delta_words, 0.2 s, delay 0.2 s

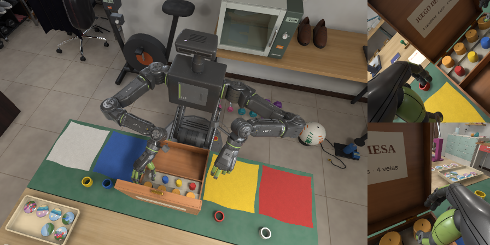R -158 992 316, 13 80 -59, -86 -21 -47, 49, tips 15 15 125, 23 78 125, 6 79 125, -10 40 66, -21 39 59. L 165 917 354, -2 100 -1, 49 2 87, 62, tips 15 -8 124, 23 -85 126, 6 -86 125, -10 -41 66, -21 -39 60. Base. Camera 1864, 1 84 54, 100 -1 0

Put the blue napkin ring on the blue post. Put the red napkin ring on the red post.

R left 26 up 11 away 26 tipaway 7 ccw 11 tipleft 5t500499500i500501500m500500500r500500500l501500499 L right 3 down 8 near 19 tipnear 1 cw 1 tipright 1 open 1t500500500i500500500m500500500l500500500 B500500500
